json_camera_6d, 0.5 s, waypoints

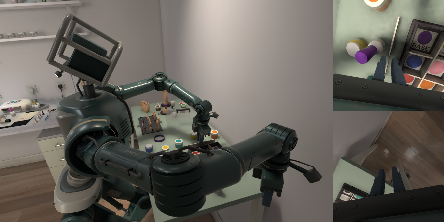R 292 256 545, 7 91 41, -45 40 -80, 18. L 176 155 986, 2 82 58, 27 55 -79, 15. Base. Camera 596, -7 -91 -41
{"right": {"position": [0.292, 0.256, 0.545], "rotation": [0.891, 0.127, -0.437, -0.449, 0.396, -0.801], "gripper": 0.018}, "left": {"position": [0.176, 0.155, 0.986], "rotation": [0.962, -0.171, 0.211, 0.271, 0.551, -0.789], "gripper": 0.015}, "base": [0.000, 0.000, 0.000]}

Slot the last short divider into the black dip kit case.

{"right": {"position": [0.292, 0.256, 0.545], "rotation": [0.891, 0.127, -0.437, -0.449, 0.397, -0.801], "gripper": 0.018}, "left": {"position": [0.177, 0.168, 0.995], "rotation": [0.962, -0.177, 0.209, 0.273, 0.550, -0.790], "gripper": 0.015}, "base": [0.000, 0.000, 0.000]}
